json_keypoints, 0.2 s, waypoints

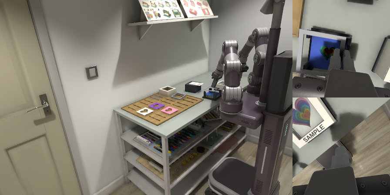R 270 -373 914, 9 -5 -99, -48 -88 -1, 0. L 380 -151 896, 32 2 -95, 7 -100 0, 9. Base. Camera -434 1260 1445, 72 -58 -37, -65 -75 -8
{"right": {"points": [258.7, -367.5, 1033.3, 274.8, -364.1, 914.0, 265.2, -381.7, 913.9]}, "left": {"points": [341.5, -153.5, 1009.7, 381.3, -165.2, 896.2, 379.4, -136.6, 896.2]}, "base": [0.0, 0.0, 0.000]}

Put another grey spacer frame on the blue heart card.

{"right": {"points": [259.0, -367.6, 1033.2, 275.0, -364.3, 913.9, 265.3, -381.9, 913.8]}, "left": {"points": [341.7, -153.5, 1009.6, 381.4, -164.8, 896.1, 379.5, -137.0, 896.1]}, "base": [0.0, -0.1, 0.000]}
